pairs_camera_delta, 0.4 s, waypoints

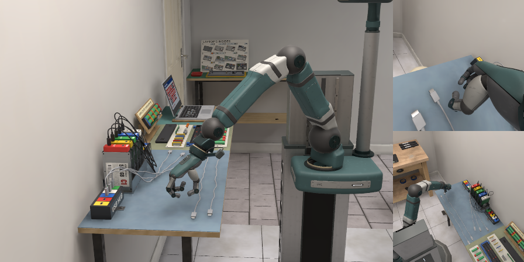R -40 212 1473, 6 98 17, -96 10 -26, 12, tips 18 28 107, 18 66 108, 6 44 75. Base. Camera 681, -2 -96 -29

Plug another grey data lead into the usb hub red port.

position x=+21 y=+9 z=+1 rotation rx=-4.9 ry=+5.8 rz=+0.6 grip=-1 thumb thumb_x=+0 thumb_y=+1 thumb_z=+0 index index_x=+0 index_y=-1 index_z=+0 middle middle_x=+0 middle_y=+0 middle_z=+0 | base forward=+0 left=+0 turn_left=+0.0
